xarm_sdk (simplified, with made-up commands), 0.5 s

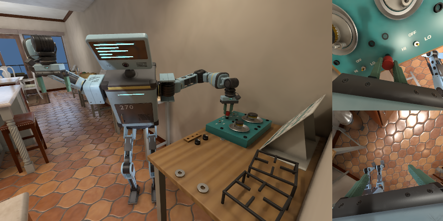R 374 -325 1196, 0 0 -100, 0 -100 0, 110. L 171 667 948, 0 0 -100, -7 -100 0, 29. Base. Camera 1129 181 1343, -94 5 -35, 6 100 -2
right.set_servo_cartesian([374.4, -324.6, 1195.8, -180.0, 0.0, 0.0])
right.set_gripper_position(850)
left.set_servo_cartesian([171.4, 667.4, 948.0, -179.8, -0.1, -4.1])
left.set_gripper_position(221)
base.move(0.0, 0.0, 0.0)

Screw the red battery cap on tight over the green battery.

right.set_servo_cartesian([374.4, -324.5, 1195.8, -180.0, 0.0, 0.0])
left.set_servo_cartesian([172.1, 667.2, 930.9, -179.8, -0.1, -4.1])
left.set_gripper_position(2)
base.move(0.2, 0.1, 0.0)
